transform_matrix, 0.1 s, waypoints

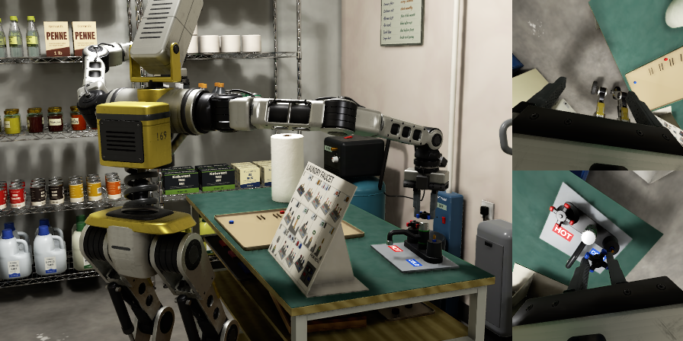R 288 -696 138, 0 1 -100, -8 -100 -1, 31. L 511 264 410, 0 0 -100, 2 -100 0, 110. Base. Camera -1357 -988 581, 88 43 -19, 44 -90 -2
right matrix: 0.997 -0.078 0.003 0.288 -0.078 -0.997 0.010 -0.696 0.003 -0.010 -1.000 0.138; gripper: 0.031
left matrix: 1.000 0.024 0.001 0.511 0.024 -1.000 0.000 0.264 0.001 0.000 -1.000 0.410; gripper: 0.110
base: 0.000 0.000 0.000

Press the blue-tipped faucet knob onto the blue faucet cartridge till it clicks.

right matrix: 0.991 -0.132 0.003 0.278 -0.132 -0.991 0.000 -0.724 0.003 -0.001 -1.000 0.126; gripper: 0.000
left matrix: 1.000 0.022 0.000 0.511 0.022 -1.000 0.000 0.263 0.000 0.000 -1.000 0.410
